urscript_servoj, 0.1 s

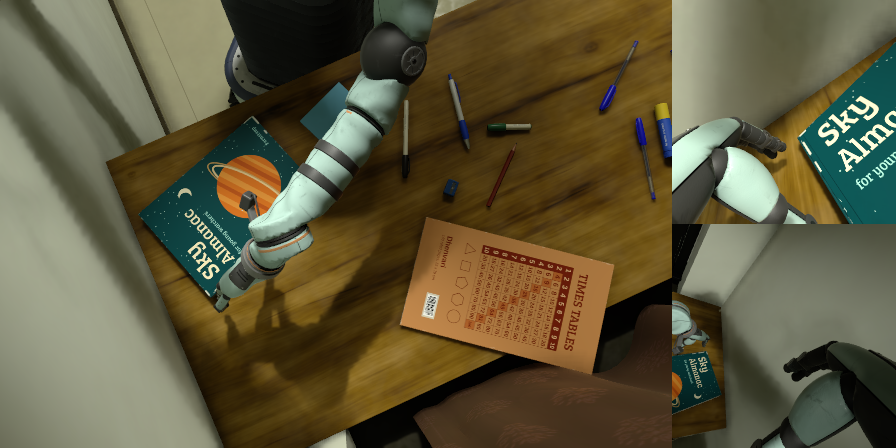R joints 144 49 -89 95 -105 102 -137, 405 -12 523, 0 0 -100, 100 0 0, 81, tips 13 -10 103, 18 89 104, 3 90 105. L joints 61 22 -31 40 68 -59 5, 678 176 47, 1 -1 -100, -91 42 -1, 81, tips 13 8 104, 18 -85 106, 4 -87 105. Torso joints 320. Camera 650 333 1087, -11 -4 -99, -35 94 0
servoj([2.5140, 0.8584, -1.5607, 1.6534, -1.8287, 1.7797, -2.3903]) # right
rq_move(0) # right
set_thumb([0.013, -0.010, 0.103]) # right
set_index([0.018, 0.089, 0.104]) # right
set_middle([0.003, 0.090, 0.105]) # right
servoj([1.0585, 0.3917, -0.5423, 0.6981, 1.1829, -1.0320, 0.0826]) # left
rq_move(0) # left
set_thumb([0.013, 0.008, 0.104]) # left
set_index([0.018, -0.085, 0.106]) # left
set_middle([0.004, -0.087, 0.105]) # left
set_torso([0.320])

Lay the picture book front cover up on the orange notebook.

servoj([1.0608, 0.3531, -0.5425, 0.6034, 1.1761, -0.9534, 0.0032]) # left
set_thumb([0.013, 0.009, 0.104]) # left
set_index([0.018, -0.087, 0.105]) # left
